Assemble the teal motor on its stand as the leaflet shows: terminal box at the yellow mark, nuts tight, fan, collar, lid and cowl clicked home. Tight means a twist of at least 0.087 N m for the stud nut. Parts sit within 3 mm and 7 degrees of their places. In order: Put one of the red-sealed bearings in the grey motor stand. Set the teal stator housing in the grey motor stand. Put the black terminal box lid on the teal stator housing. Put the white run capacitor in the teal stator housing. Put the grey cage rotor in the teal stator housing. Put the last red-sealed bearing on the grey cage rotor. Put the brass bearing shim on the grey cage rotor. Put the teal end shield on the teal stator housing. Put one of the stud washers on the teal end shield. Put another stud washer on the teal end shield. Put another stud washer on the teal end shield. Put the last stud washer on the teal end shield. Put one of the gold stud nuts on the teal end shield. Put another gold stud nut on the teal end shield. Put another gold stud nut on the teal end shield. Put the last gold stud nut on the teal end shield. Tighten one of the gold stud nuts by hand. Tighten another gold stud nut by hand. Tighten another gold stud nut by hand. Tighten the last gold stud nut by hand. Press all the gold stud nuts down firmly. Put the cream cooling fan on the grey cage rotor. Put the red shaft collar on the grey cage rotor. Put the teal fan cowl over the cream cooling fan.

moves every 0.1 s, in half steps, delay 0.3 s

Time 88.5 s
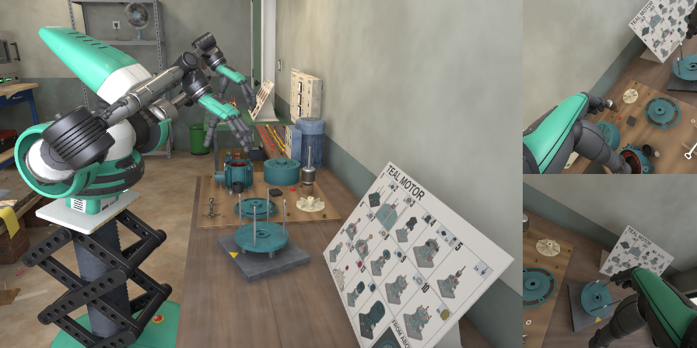C520 R475562477499600500597501476096t515488623i521606624m504606625r487607622l472604602e413540411 L477547549500600500403500525096t515512623i521394624m504394625r487393622l472396602e432543625

hold
R498494500 L498494500
R496482500e500492502 L496482500e510498497
R496466502500500498500e498480504 L496466502500500498500e516488493
R496454502e494464506 L496456502e510474495
R496448502e491456507 L494448500e509466491
R498448500e493460510 L496448500e511468489
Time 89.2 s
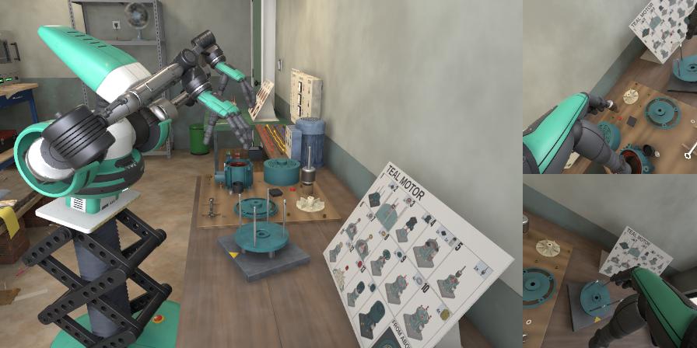C520 R475559477499600500597501476096t515488623i521606624m504606625r487607622l472604602e413539412 L476544549500600500403500525096t515512623i521394624m504394625r487393622l472396602e433543625

R502456498e493462508 L502456500500500500500e507470492
R502458500e492460505 L504458498e502468494
R500462500e492460505 L500462500e500468496
R500460500e492460505 L498460500e500468494
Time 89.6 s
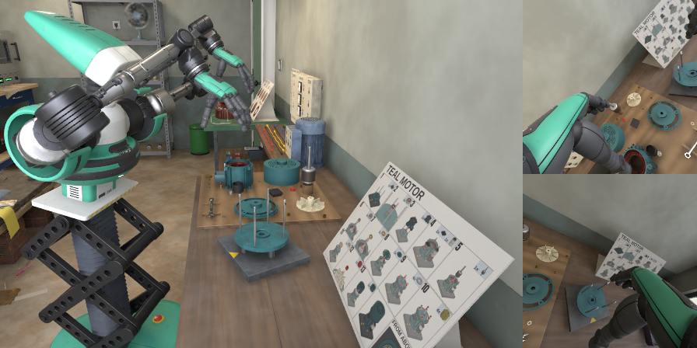C520 R474547477500600500597500476096t515488623i521606624m504606625r487607622l472604602e411531413 L475533549501600500403501525096t515512623i521394624m504394625r487393622l472396602e436536623

R500464500e492464505 L500464500e500470496
R500470500e494468504 L502468500e502474494
R502464498e494464504 L502464498e502470494
R502458498e492458505 L502458498e505468492
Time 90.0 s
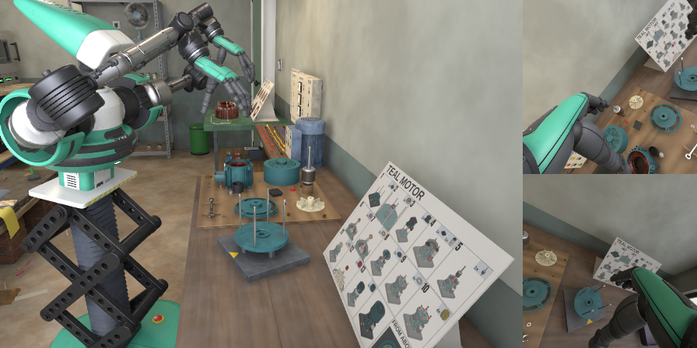C520 R475539478500600500597500476096t515488623i521606624m504606625r487607622l472604602e410522415 L476524549501600500403501525096t515512623i521394624m504394625r487393622l472396602e436529621

R500460500e494460506 L500458500e505470490
R500468500e496464506 L500466500e507476490
R502478500500500502500e496468502 L502476498e504482494
R502490500e498484502 L504490498e508496495
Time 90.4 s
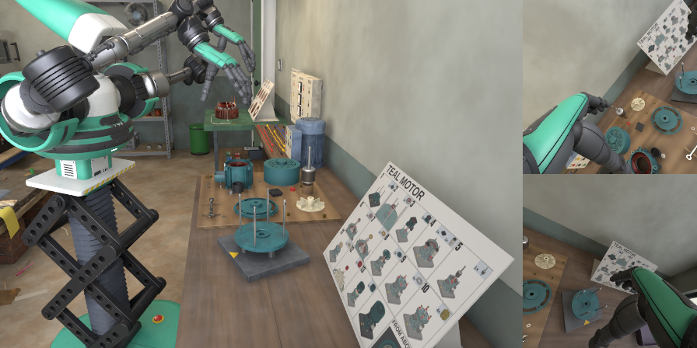C520 R475531477500600500597500476096t515488623i521606624m504606625r487607622l472604602e408514416 L476516549501600500403501525096t515512623i521394624m504394625r487393622l472396602e437522620

Le509508493
L502502500500500502500
R502494498
L498498500
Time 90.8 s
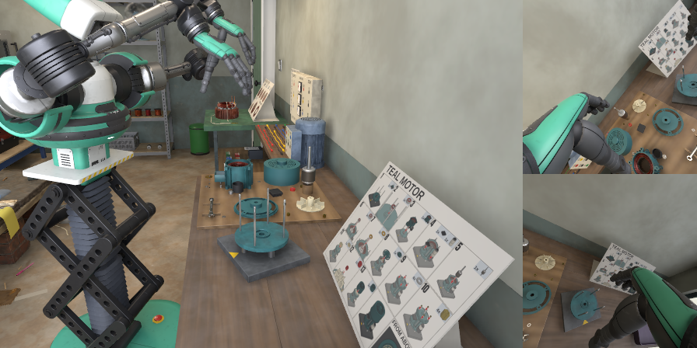C520 R475527477499600500597501476096t515488623i521606624m504606625r487607622l472604602e407507416 L476512549501600500403501525096t515512623i521394624m504394625r487393622l472396602e438518618

Lt500499500i500501500m500501500r500501500l500501500
R496496498 L498510506500498500500t500494501i500506501m500507500r500507500l500505503e489498511
R495498492 L501526514500494500500t500489501i500511501m500512500r500512500l500508504e476498524
R493500484 L504550526500488500500t500485501i500514501m500512500r500512500e465512540
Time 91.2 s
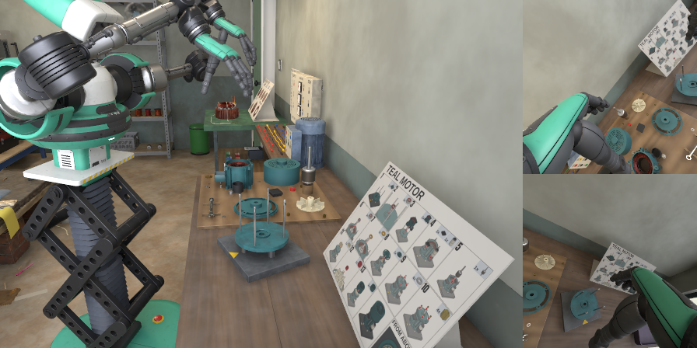C520 R476527477499600500597501476096t515488623i521606624m504606625r487607622l472604602e407508416 L477512549500600500403500525096t515512623i521394624m504394625r487393622l472396602e439520618

R490500475 L506570536500484500500t500487500i500512500m500512500r500512500l501507503
R486496465 L507582543500482500500t500488500i500511500m500512500r500512500l500506503
R483498457 L507586545500482500500t500487500i500511500m500512500r500512500l500510503
R481498453 L505586544500482500500t500493500i500510500m500511500r500511500l500510502
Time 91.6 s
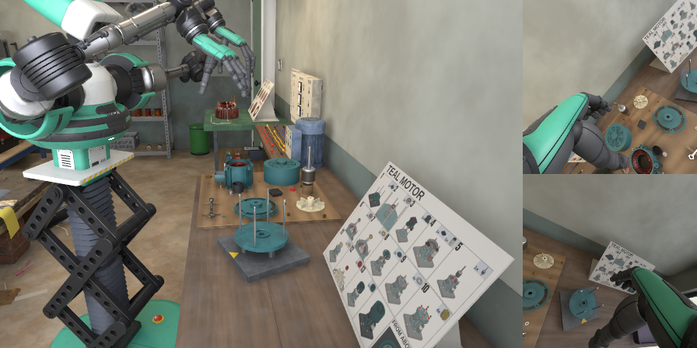C520 R474527475499600500597501476096t515488623i521606624m504606625r487607622l472604602e406508415 L477520553500600500402500518078t515499624i521408626m504406625r488405622l472403606e434521623

R479498449 L505588544500482500500t500495500i500505500m500505500r500505500
R478498444 L507590545500480500500t500497500i500503500m500504500r500504500l500504500
R478498442 L507588545500480500500t500496500i500503500m500501500l500504500
R480498445 L507588545500480500500t500501500i500501500r500501500l500501500
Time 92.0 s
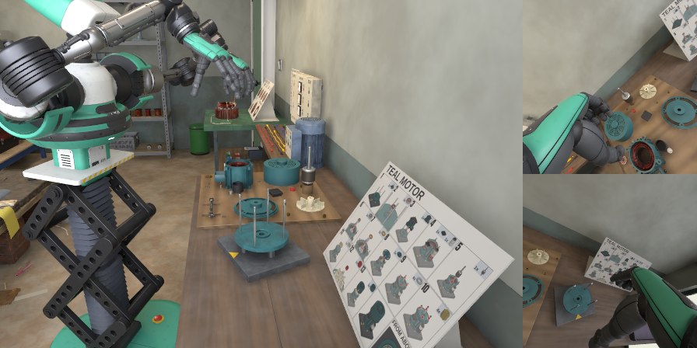C520 R471527465499600500597501476096t515488623i521606624m504606625r487607622l472604602e400510409 L479540563500600500400500504052t515487624i521421626m504420625r488420622l472415609e422527633

R479500447 L507588545500480500500t500498500i500502500m500501500l500502500
R479500449 L507588545500482500500t499500500i500499500
R481498453 L507588545500482500500t500499500l500502500
R485498459 L507588545500480498500i500499500
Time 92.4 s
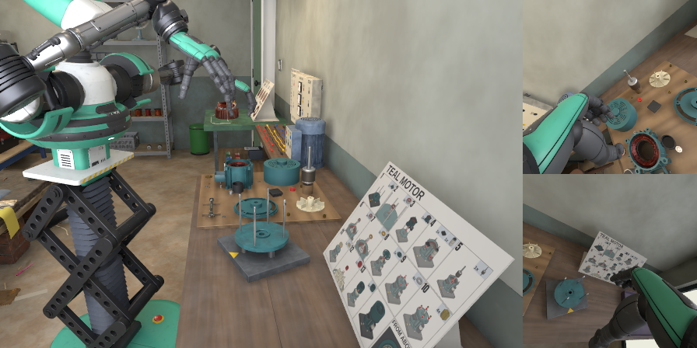C520 R466527453499600500597501476096t515488623i521606624m504606625r487607622l472604602e391513402 L481560573500600500401500489047t515484624i521423626m504422625r488422622l472418609e410528639

R486500465 L507588545500480498500
R490500473 L509588545500480500500
R493498482 L509588545500480500500
L507590545500480500500
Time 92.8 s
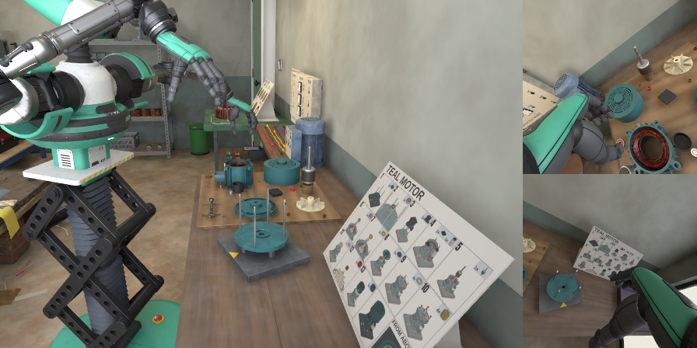C520 R462527443499600500597501476096t515488623i521606624m504606625r487607622l472604602e383516397 L483579583500600500403500475046t515484624i521422626m504423625r488422622l472420609e403528641

L507590545500480500500
R500500500 L507586545500480500500
L507582543500482498500
L506568534500486498500
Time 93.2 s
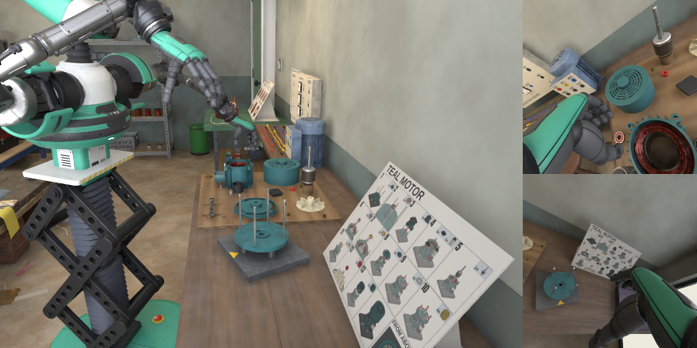C520 R461527440499600500597501476096t515488623i521606624m504606625r487607622l472604602e380517396 L485599593500600500408500460046t515484624i521422626m504423625r488422622l472420609e402529642

L504550524500488500500
L503528514
hold
hold
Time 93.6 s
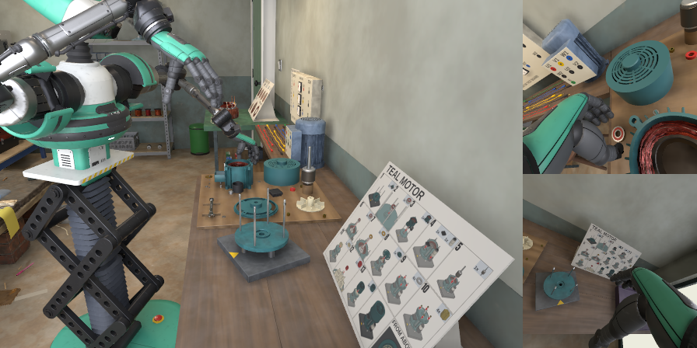C520 R461527440499600500597501476096t515488623i521606624m504606625r487607622l472604602e380517396 L486616601500600500414500449046t515484624i521422626m504423625r488422622l472420609e405532641

L498498500
hold
L500504502
L500518506
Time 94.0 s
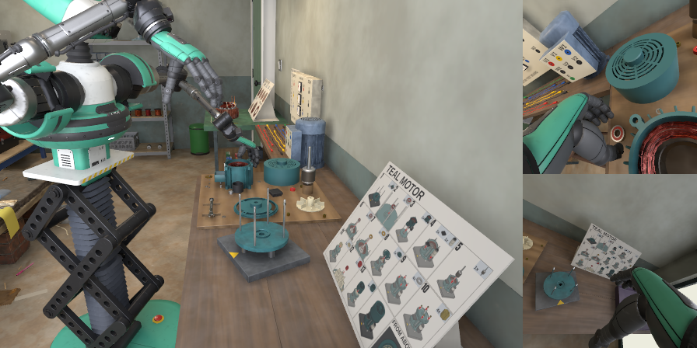C520 R461527440499600500597501476096t515488623i521606624m504606625r487607622l472604602e380517396 L486618602500600500415500448046t515484624i521422626m504423625r488422622l472420609e406533640

L497530510500498500500
L498530506
L500522500
L500510500
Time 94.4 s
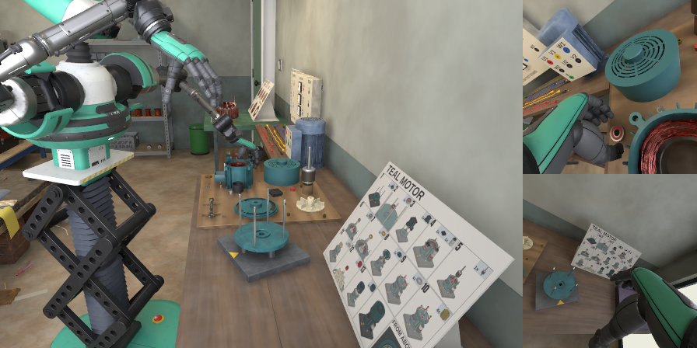C520 R461527440499600500597501476096t515488623i521606624m504606625r487607622l472604602e380517396 L486621603500600500415500448046t515484624i521422626m504423625r488422622l472420609e407534640

hold
hold
hold
L500500500t500499500i500501500m500501500r500501500
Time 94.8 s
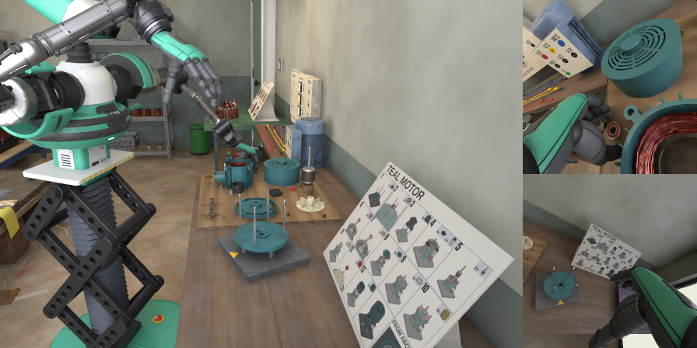C520 R461527440499600500597501476096t515488623i521606624m504606625r487607622l472604602e380517396 L486625604500600500415500447046t515484624i521422626m504423625r488422622l472420609e408535640

Lt500495500i500505500m500505500r500505500l500504500
hold
Lt500495500i500505500m500505500r500505500l500504500
Lt500496500i500505500m500505500r500505500l500504500
Lt500496500i500506500m500505500r500505500l500504500
Lt500496500i500506500m500505500r500505500l500504500
Lt500496500i500506500m500505500r500505500l500505500
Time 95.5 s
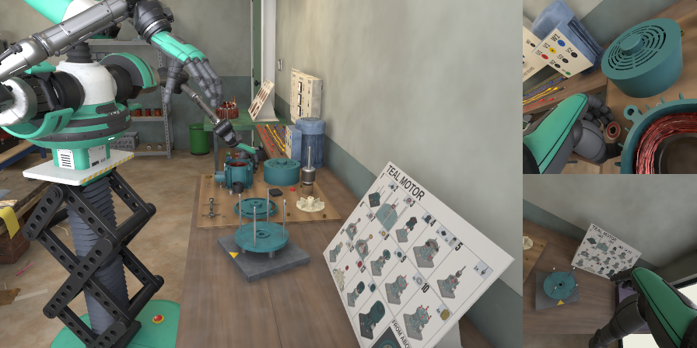C520 R461527440499600500597501476096t515488623i521606624m504606625r487607622l472604602e380517396 L486625604500600500415500447037t515479624i521427626m504428625r488426622l472424609e408535640

Lt500499500i500501500m500505500r500505500l500505500
Lt500501500m500505500r500505500l500505500
Lt500493499i500505499m500501500r500506500l500507500
Lt501485497i500509498m500502499l500506500
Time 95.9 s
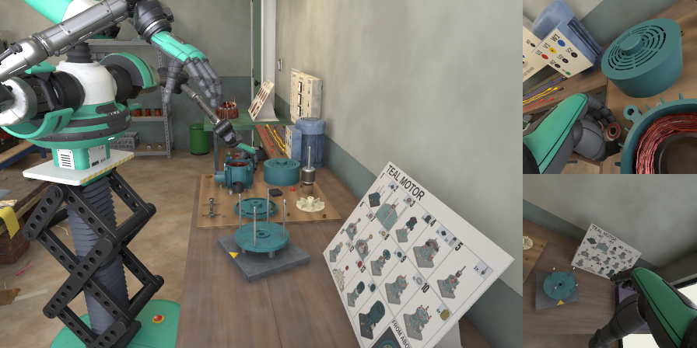C520 R461527440499600500597501476096t515488623i521606624m504606625r487607622l472604602e380517396 L486625604500600500415500447028t515476625i521433626m504433625r488433622l472429609e408535640

Lt501484496
L500494500t501484496i499508498m500503498
L500484500i499509497m500504498
L500474500i499510497m500505498
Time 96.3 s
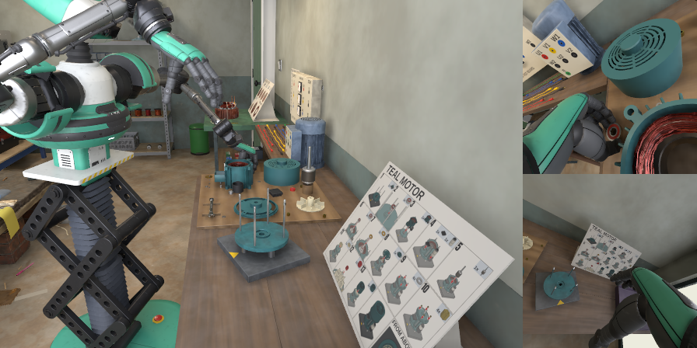C520 R461527440499600500597501476096t515488623i521606624m504606625r487607622l472604602e380517396 L486625604500600500415500447026t515475625i521434626m504435626r488439622l472437609e408535640

L500464500t502485496i500511497
L500462500t502484495
L500466500
L500478500t502484495i499511497
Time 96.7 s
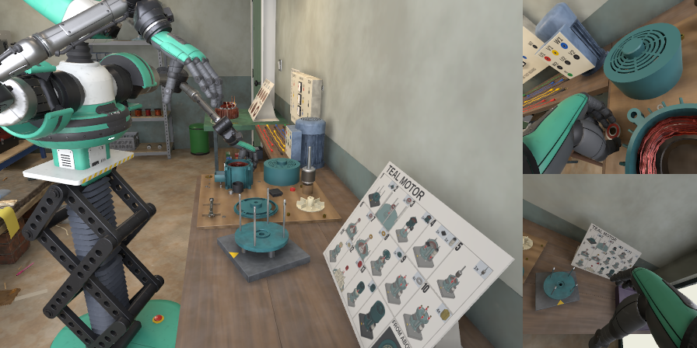C520 R461527440499600500597501476096t515488623i521606624m504606625r487607622l472604602e380517396 L486622604500600500415500447025t515474624i521434626m504435625r488440622l472438609e407534640

hold
L500498500t502483495i499512496m501505498
hold
L500498500t502482495
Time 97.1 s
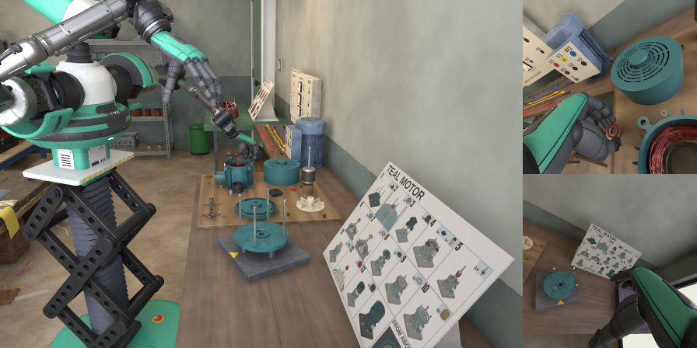C520 R461527440499600500597501476096t515488623i521606624m504606625r487607622l472604602e380517396 L486615604500600500415500447024t515473624i522434626m504435625r488440622l472438609e405532641

L500484500t501488496i499507498m500504499r500502500l500502500
L500466500t498513505i500491504m499497502r500501500l500501500
L500442500t498509505i500496503m499501502r500505500l500506500
L500424500t499507504i501498502m500502501r500505500l500506500e477486509
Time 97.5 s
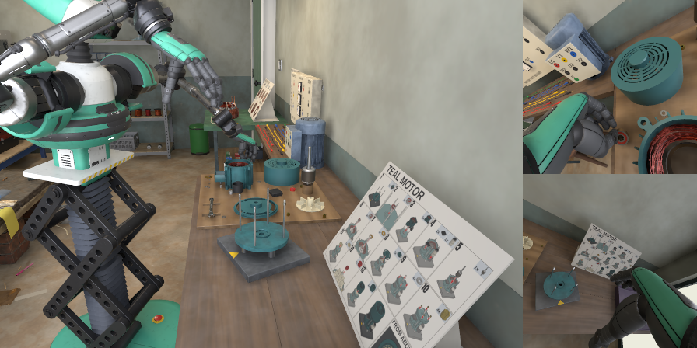C520 R461527440499600500597501476096t515488623i521606624m504606625r487607622l472604602e380517396 L486615604500600500415500447001t517458620i521445622m505439624r488440622l472438609e405532641

L500438500t500498501i500504500m500504500r500505500l500506500
L500472500t500495500i500505500m500505500r500505500l501504500
R500498500 Lt500495500i500504500m500504500
Lt500496500i500505500m500505500
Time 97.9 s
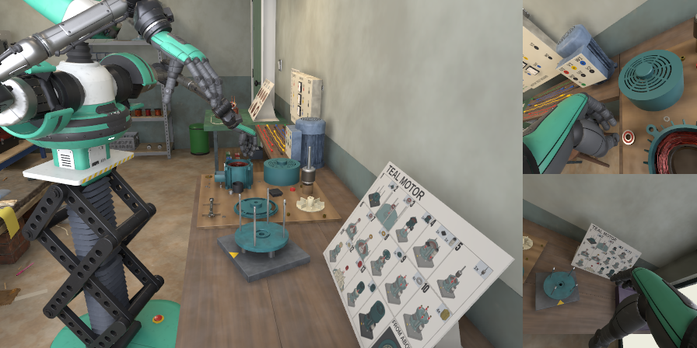C520 R461527440499600500597501476096t515488623i521606624m504606625r487607622l472604602e380517396 L486603604500600500415500447011t515466624i521440625m504440625r488444622l472443610e401528642

R500500500 L500506500t500506500i500494500m500494500r500492499l500490500
L498520502t500513500i500487500m500488500r500485500l499486500
L500538502t500518500i500482500m500483500r500480500l500482500
L500558504t500518500i500482500m500484500r500481500l500486500
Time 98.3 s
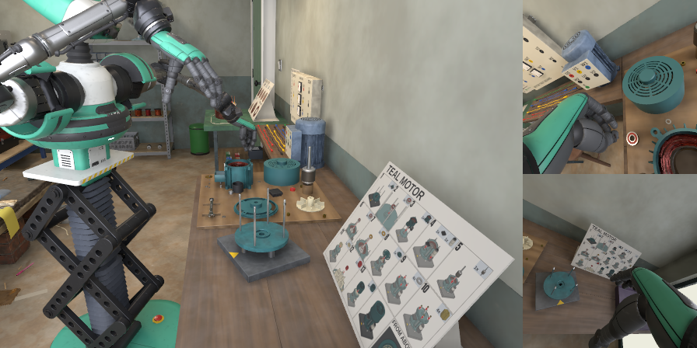C520 R461527440499600500597501476096t515488623i521606624m504606625r487607622l472604602e380517396 L486600604500600500415500447000t515461624i521446625m504445625r488449622l473447610e400528642

L500564504m500488500r500487500l500488500
L500554504l500491499
L500536502
L500516500r500499500
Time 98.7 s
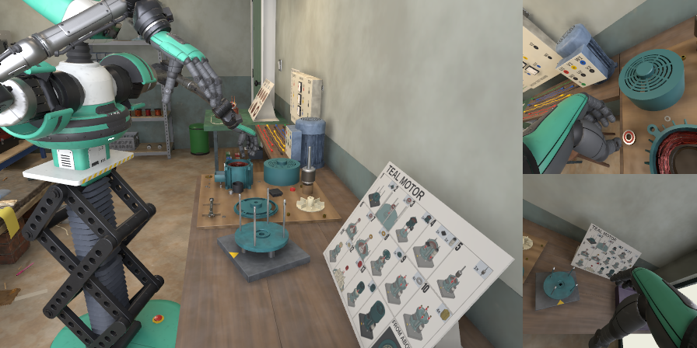C520 R461527440499600500597501476096t515488623i521606624m504606625r487607622l472604602e380517396 L486608604500600500415500447033t515477624i521429625m504430625r488429622l472429610e402530642

Ll500499500
hold
hold
L498512502
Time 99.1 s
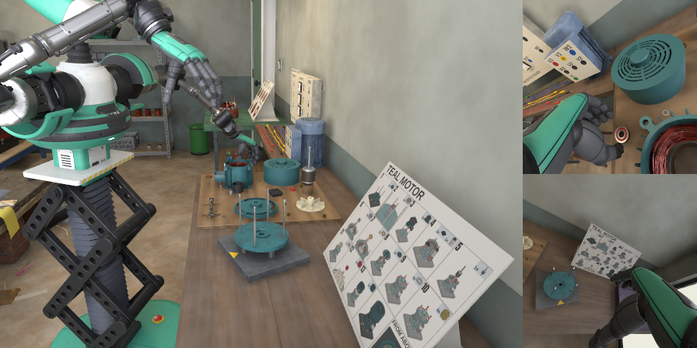C520 R461527440499600500597501476096t515488623i521606624m504606625r487607622l472604602e380517396 L486616605500600500415500447046t515484624i521423625m504423625r488423622l472420609e405532641

L498524502
L498532500
L500532498500502500500
L500526500
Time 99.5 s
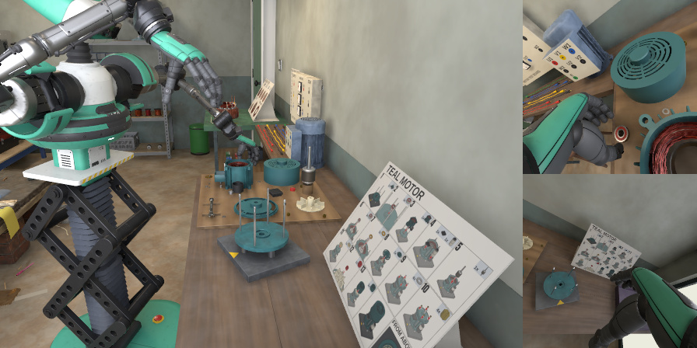C520 R461527440499600500597501476096t515488623i521606624m504606625r487607622l472604602e380517396 L486618605500600500415500447046t515484624i521423625m504423625r487422622l472420609e405532641

L500518502
hold
hold
hold
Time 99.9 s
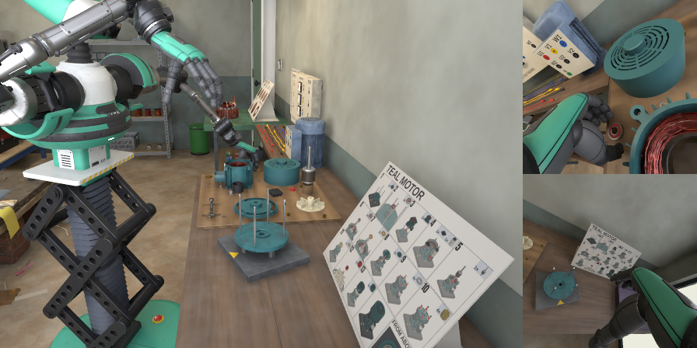C520 R461527440499600500597501476096t515488623i521606624m504606625r487607622l472604602e380517396 L486625605500600500415500448046t515484624i521423625m504423625r487422622l472420609e407534640

hold
L500500500t500497500i500503500m500503500r500503500l500504500
Lt500495500i500505500m500505500r500505500l500506500
Lt500495500i500505500r500505500
Lt500496500i500505500m500505500r500505500l500506500
Lt500496500i500505500m500505500r500505500l500505500
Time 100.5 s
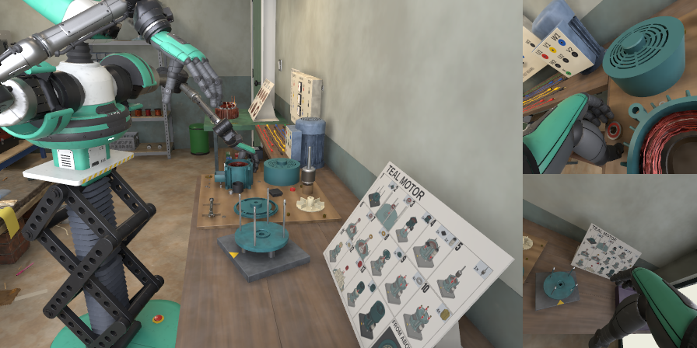C520 R461527440499600500597501476096t515488623i521606624m504606625r487607622l472604602e380517396 L486625605500600500415500448044t515483624i521424625m504424625r487424622l472422609e407535640

Lt500496500i500505500m500505500r500505500l500505500
Lt500496500i500505500m500505500r500505500l500505500
Lt500496500i500505500m500505500r500505500l500505500
Lt500501500i500501500m500505500r500505500l500505500
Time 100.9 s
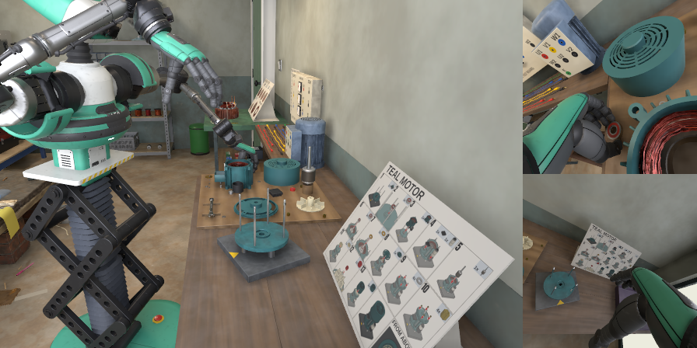C520 R461527440499600500597501476096t515488623i521606624m504606625r487607622l472604602e380517396 L486625605500600500415500448032t515477624i521431625m504430625r488430622l472429609e407535640

Lt500501500m500505500r500505500l500505500
Lt500497500i500502500m501500500r500505500l500504500
Lt501488497i500507498m500500499
Lt501480495i500510497m500502498
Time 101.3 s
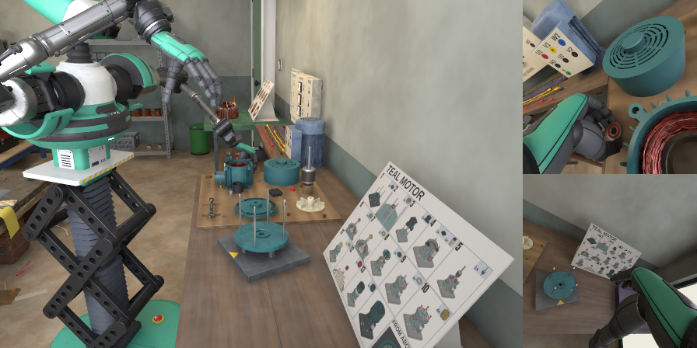C520 R461527440499600500597501476096t515488623i521606624m504606625r487607622l472604602e380517396 L486625605500600500415500448028t515477625i521433626m504436625r488436622l472435609e407535640

Lt501479494i499511497m500504498
L500498500i499512497m500505498
L500490500t502482495m500506498
L500482500i499514496
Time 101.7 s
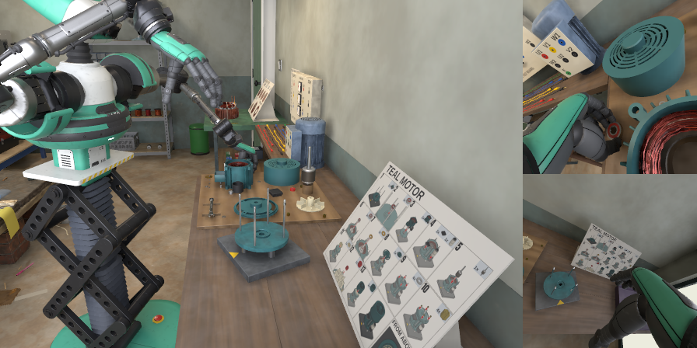C520 R461527440499600500597501476096t515488623i521606624m504606625r487607622l472604602e380517396 L486625605500600500415500448025t515474624i522433626m504435625r488440622l472438609e407535640

L500472498t503481495
L500462498
L500462500i500514496
L500470500t502480494
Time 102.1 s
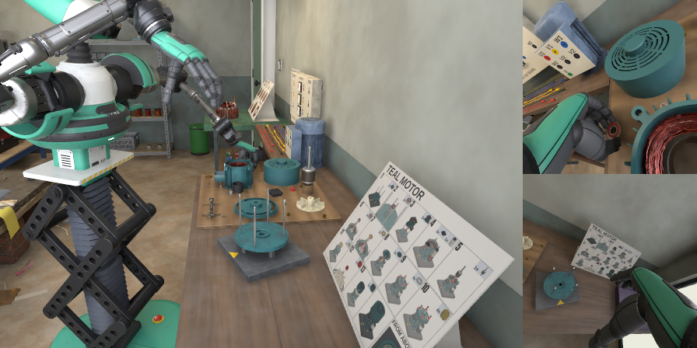C520 R461527440499600500597501476096t515488623i521606624m504606625r487607622l472604602e380517396 L486623605500600500415500448024t515473624i521433626m504436625r488440622l472438609e407534640

L500482502
L500492502
hold
hold
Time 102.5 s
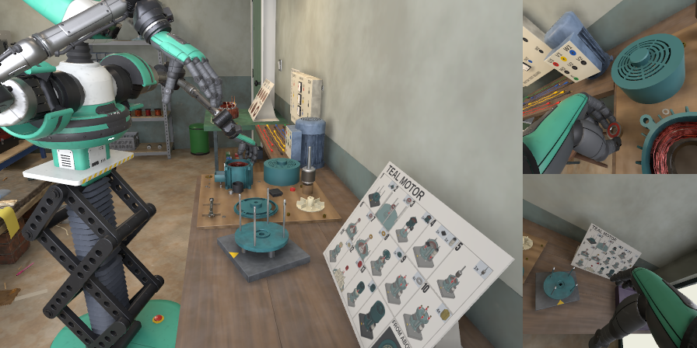C520 R461527440499600500597501476096t515488623i521606624m504606625r487607622l472604602e380517396 L486616605500600500415500448024t515473624i521433626m504436625r488440622l472438609e404532641

L500480498
L500458498
L500434500
L500420502
L500430502
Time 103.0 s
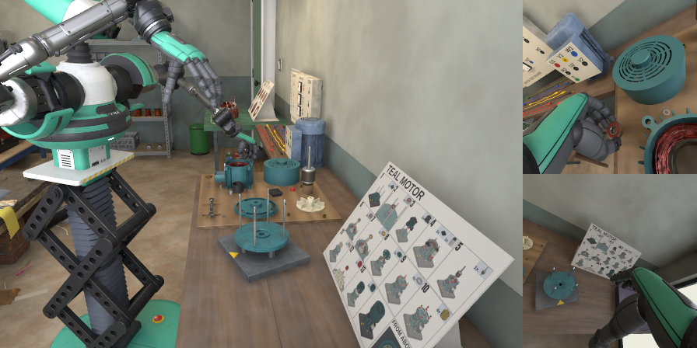C520 R461527440499600500597501476096t515488623i521606624m504606625r487607622l472604602e380517396 L486614605500600500415500448024t515473624i522433626m504436625r488440622l472438609e403531641

L500450500
L502472500
hold
hold
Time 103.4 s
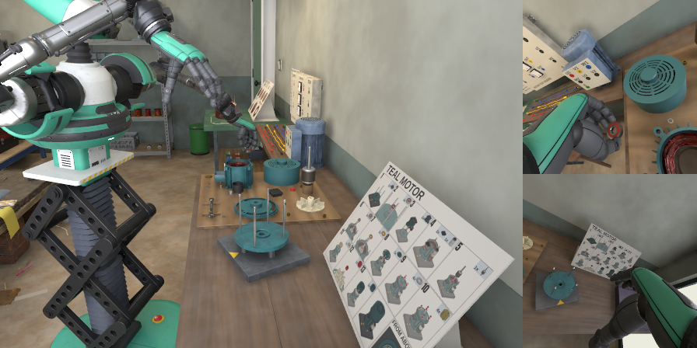C520 R461527440499600500597501476096t515488623i521606624m504606625r487607622l472604602e380517396 L486599605500600500415500448024t515473624i522433626m504436625r488440622l472438609e399527642

hold
B500500499
B501497489
B502491472
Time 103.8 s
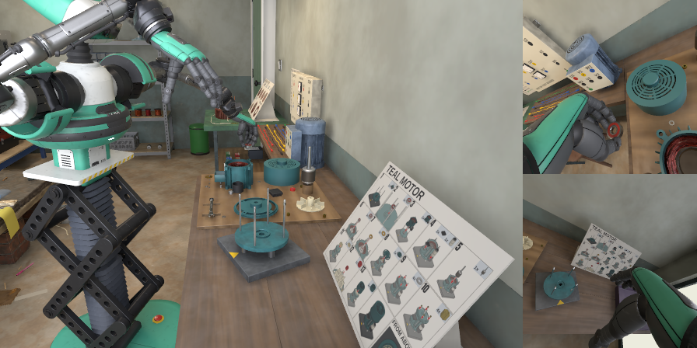C520 R461527440499600500597501476096t515488623i521606624m504606625r487607622l472604602e380517396 L486595605500600500415500448024t515473624i522433626m504436625r488440622l472438609e398526643

B502486457
B502484449
B502484449
B502487458
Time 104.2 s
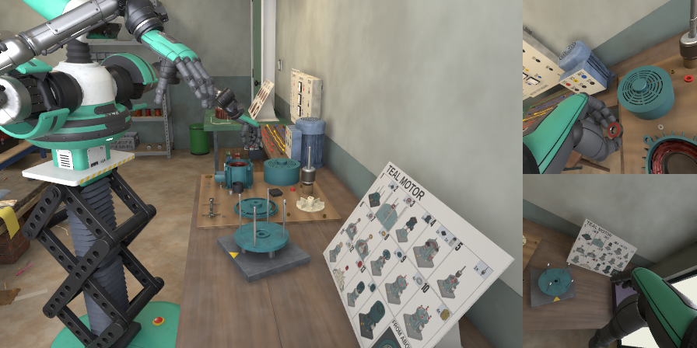C520 R456526433499600500596501470096t515488623i521606624m504606625r487607622l472604602e375517393 L491596596500600499412500453024t515473624i522433626m504436625r488440622l472438609e403526639

B501493475
B501497487
B502495480
B504489464
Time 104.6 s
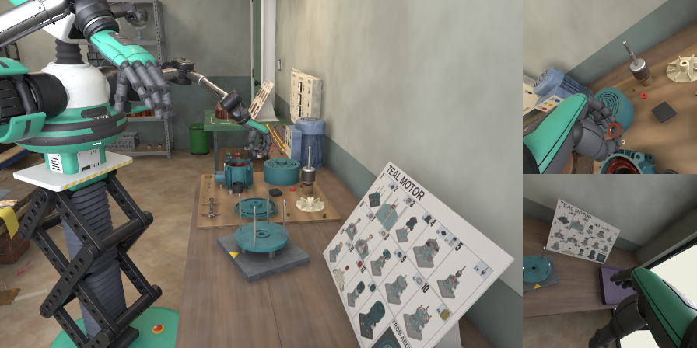C520 R442527412499600501591501458096t515488623i521606624m504606625r487607622l472604602e356517386 L499595570500600500406500465024t515473624i522433626m504436625r488440622l472438609e419526626

B506485452
B506484448
B505486452
B503490466
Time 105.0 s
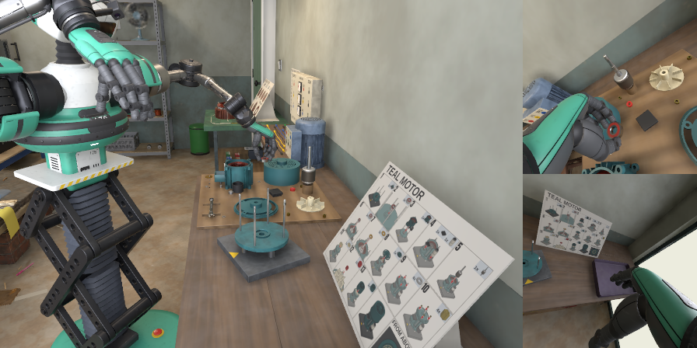C520 R434526405499600500587501450096t515488623i521606624m504606625r487607622l472604602e346517384 L504596557500600499404499473024t515473624i522433626m503436625r488440622l472438609e427526618

B501496484
hold
Li499515495
hold
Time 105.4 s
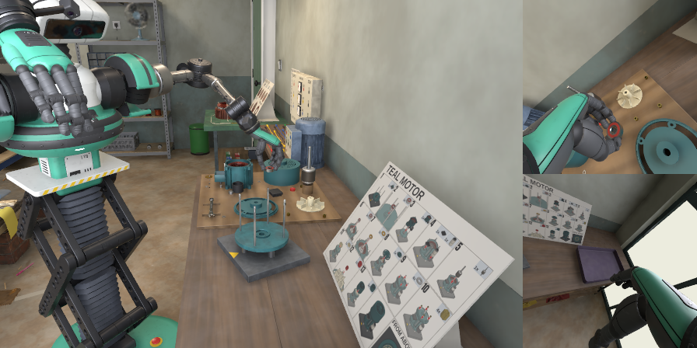C520 R419527389499600501580501440096t515488623i521606624m504606625r487607622l472604602e328517381 L507595532500600501401500485024t515473624i522433626m503436625r488440622l472438609e440526602

hold
hold
hold
hold
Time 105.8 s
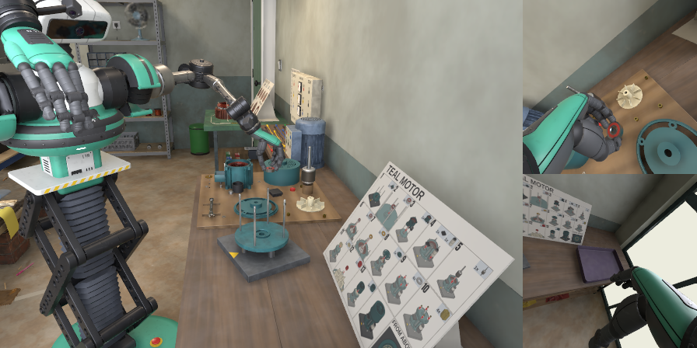C520 R420527390499600500580501440096t515488623i521606624m504606625r487607622l472604602e327517381 L507595533500600500401500485024t515473624i522433626m504436625r488440622l472438609e441526601

hold
hold
L497494480500506500500
L497486458500512500500
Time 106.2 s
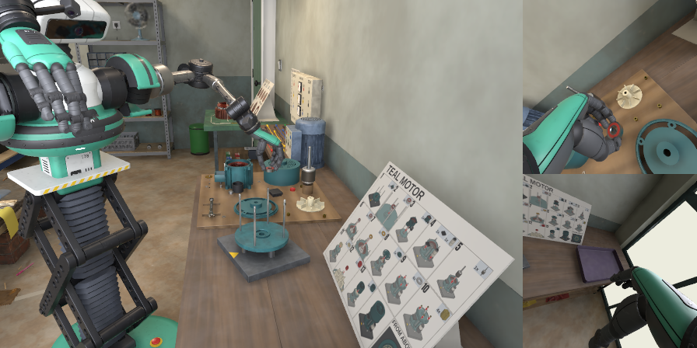C520 R419527390499600500580501440096t515488623i521606624m504606625r487607622l472604602e328517381 L507595533500600500401500485024t515473624i522433626m504436625r488440622l472438609e441526601

L494480433500518500500
L492476415500524500500
L492472403500526498500
L493472399498528498500
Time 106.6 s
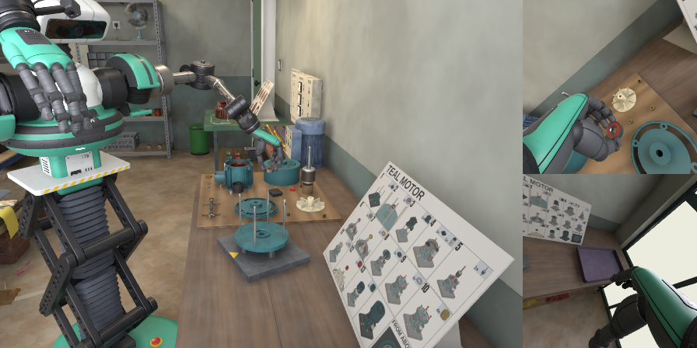C520 R419527390499600500580501440096t515488623i521606624m504606625r487607622l472604602e328517381 L507593526500600500400500491024t515473624i522433626m504436625r488440622l472438609e443527600

L491472399498528500500
L491470401500528500500
L491472399500528500500
L493470399498528500500
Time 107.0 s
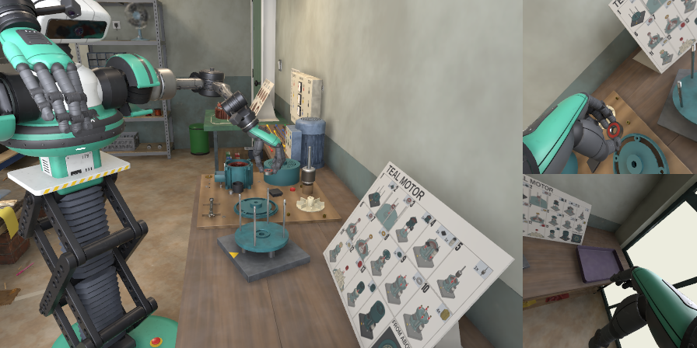C520 R419527390499600500580501440096t515488623i521606624m504606625r487607622l472604602e328517381 L505588505500600499401500512024t515473624i522433626m504436625r488440622l472438609e452534592

L491472399498528500500e537516432
L491474399498528498500e533510430
L491484401498528498500e529510428
L492494409498526500500
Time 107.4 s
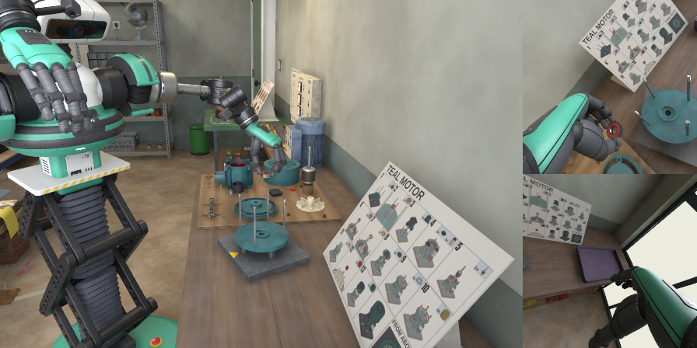C520 R419527390499600500580501440096t515488623i521606624m504606625r487607622l472604602e328517381 L503582483499600499405500532024t515473624i522433626m504436625r488440622l472438609e462540577

L494512435498518500500
L496524464498510498500
L497520486
L498508500498502500500
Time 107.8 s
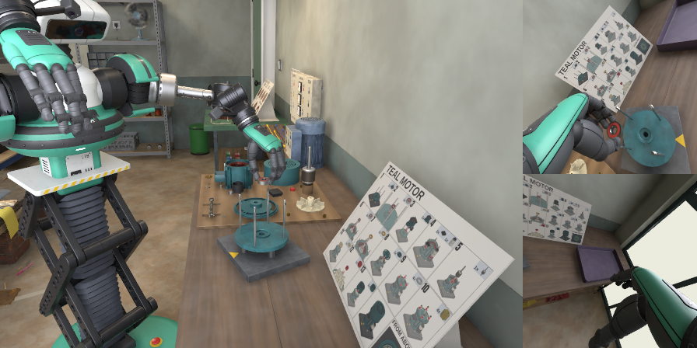C520 R419527390499600500580501440096t515488623i521606624m504606625r487607622l472604602e328517381 L501579462499600499414500551024t515473624i522433626m504436625r488440622l472438609e468543561

L500500502
hold
hold
hold
